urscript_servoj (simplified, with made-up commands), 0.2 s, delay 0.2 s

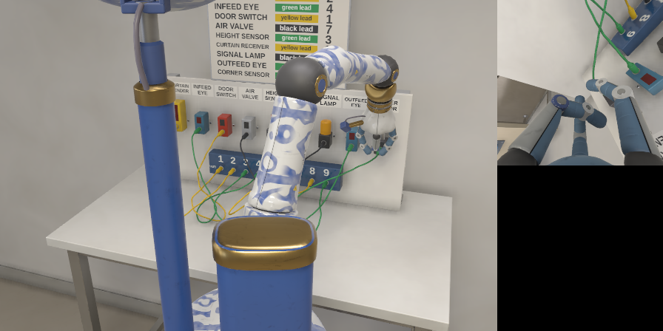R joints 30 18 -10 86 12 61 -30, 497 -301 249, 30 -7 -95, 92 -22 31, 29, tips 0 28 103, 17 10 147, -17 9 147. Torso joints 510. Base. Camera -750 3 781, 91 2 -41, 2 -100 -2
servoj([0.5282, 0.3088, -0.1744, 1.5072, 0.2163, 1.0559, -0.5300])
rq_move(204)
set_thumb([0.000, 0.028, 0.103])
set_index([0.017, 0.010, 0.147])
set_middle([-0.017, 0.009, 0.147])
set_torso([0.510])
set_base([0.000, 0.000, 0.0000])

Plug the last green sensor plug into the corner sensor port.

servoj([0.5133, 0.0902, -0.2088, 1.7640, 0.1532, 1.0216, -0.4466])
rq_move(205)
set_thumb([0.000, 0.028, 0.102])
set_base([0.000, 0.000, -0.0001])
